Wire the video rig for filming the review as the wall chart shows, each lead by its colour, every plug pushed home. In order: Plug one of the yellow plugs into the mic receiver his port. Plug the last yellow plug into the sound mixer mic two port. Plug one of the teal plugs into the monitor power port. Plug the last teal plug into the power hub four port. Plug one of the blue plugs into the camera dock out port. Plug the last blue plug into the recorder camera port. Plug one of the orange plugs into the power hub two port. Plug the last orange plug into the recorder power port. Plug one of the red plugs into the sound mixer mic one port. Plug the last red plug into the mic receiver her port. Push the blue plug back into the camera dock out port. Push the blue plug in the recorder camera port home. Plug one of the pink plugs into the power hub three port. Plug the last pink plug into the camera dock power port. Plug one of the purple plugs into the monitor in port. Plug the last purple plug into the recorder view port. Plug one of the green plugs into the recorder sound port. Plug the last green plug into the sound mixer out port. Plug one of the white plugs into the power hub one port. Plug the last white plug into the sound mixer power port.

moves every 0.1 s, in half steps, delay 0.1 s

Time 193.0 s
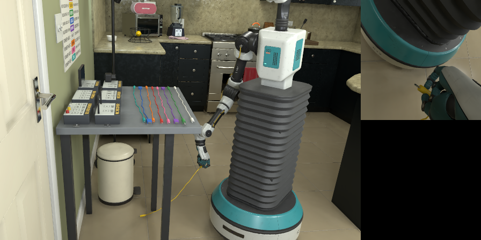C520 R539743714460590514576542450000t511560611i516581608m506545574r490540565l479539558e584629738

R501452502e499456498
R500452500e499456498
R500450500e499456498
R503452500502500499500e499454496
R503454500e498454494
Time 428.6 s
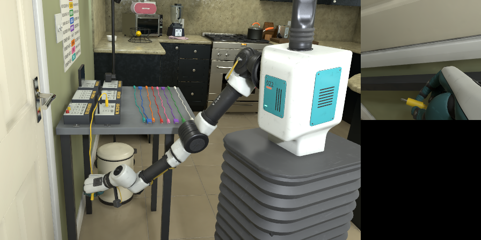C520 R417699546475576559404487476001t515535624i516557625m507544571r490540563l479539557e517619530

Rm500500497r500500497l500500498
Rt502517494i503483494m500500497r500500497l500500498
Rt502518494i503482493m500500497r500500497l500500498
R502492499m500500497l500501498
R503490498m500500497r500501498l500501498
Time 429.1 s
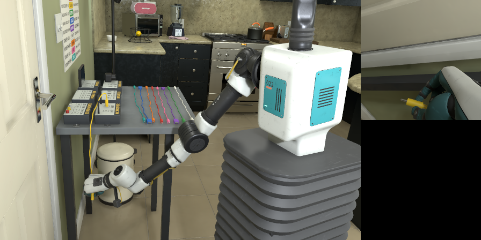C520 R417699546475576559404487476000t515535624i516556625m507544567r491540559l479540553e517619530

R503488498
R505488496m500501498r499501499l500501499
R502488496
R502492496r499501499l500501499
hold
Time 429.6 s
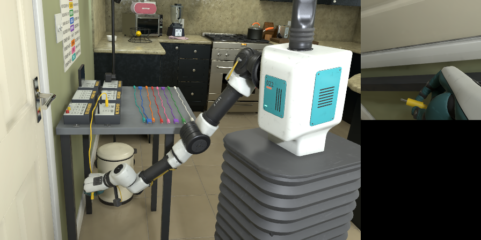C520 R417697546475576559404487476001t515535624i516556625m507545563r490541557l478541552e519620531

hold
R506488491m500500499r500502499
R508484481
R511482474
R511482474
R511482474
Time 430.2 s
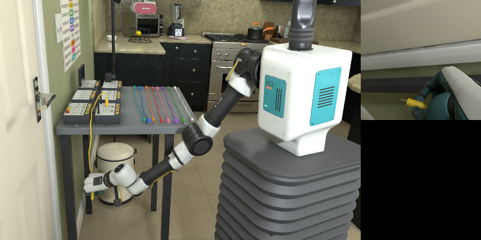C520 R418696543475576559404487476001t515535624i516556625m507545563r490543556l478542551e522622530

R510482477
R509482476
R511482474
R511484474
R509484478
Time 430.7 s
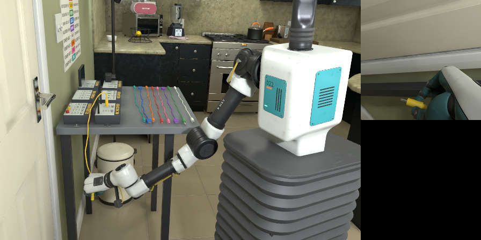C520 R420692537475576559404487476001t515535624i516556625m507545563r490543556l478542551e526624528

R506488485
hold
hold
hold
R500490500t503518493
R499480498e497484500
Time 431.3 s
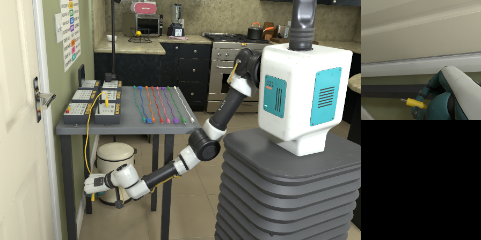C520 R421691534475576559404487476001t515535624i516556625m507545563r490543556l478542551e528625527

R499466498e496468498
R500450497e496452498
R502442499e500448500
R503440500e501448502
R503446500e498448501
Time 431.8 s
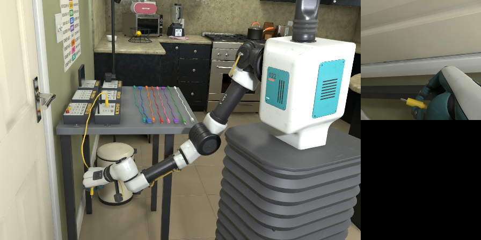C520 R420682533475576559404487476001t515535624i516556625m507545563r490543556l478542551e528618527

R503452500e497448500
R502454499e496448498
R502456499e496448498
R504454499e496448498
R504452499e497448500
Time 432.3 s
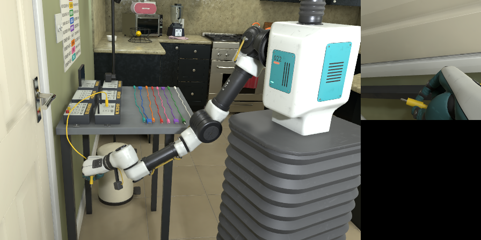C520 R420670534475576559404487476001t515535624i516556625m507545563r490543556l478542551e527605526

R503452500e497448500
R503456500e494448499
R503454500e494448499
R503452500e496448501
R502454499e494448499
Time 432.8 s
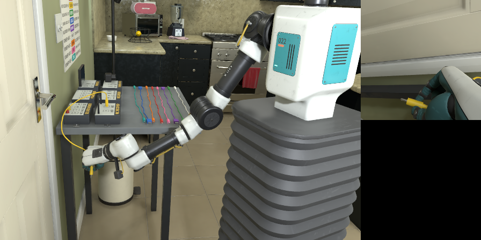C520 R420660534475576560404487476001t515535624i516556625m507545563r490543556l478542551e527593526

R502462499e490446497
R504476499e488456497
hold
hold
hold
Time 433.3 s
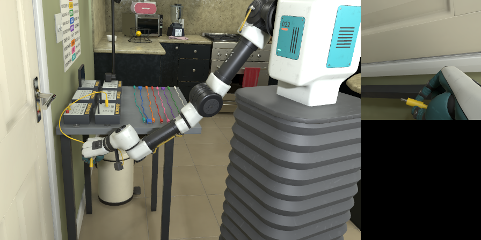C520 R421653534475576560404487476001t515535624i516556625m507545563r490543556l478542551e525582525

hold
hold
R505476496504494502500
R507458492508486504500
R512444489511482504500
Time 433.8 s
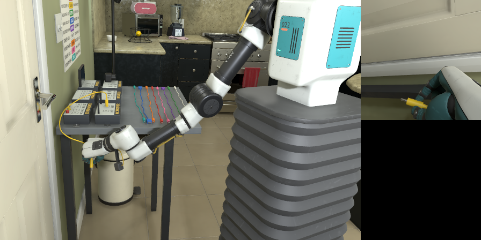C520 R421652534474576560404487475001t515535624i516556625m507545563r490543556l478542551e526583526

R512440489511480504500
R512438489511480504500
R512440489511480504500
R510438490511480504500
R510438490511480504500
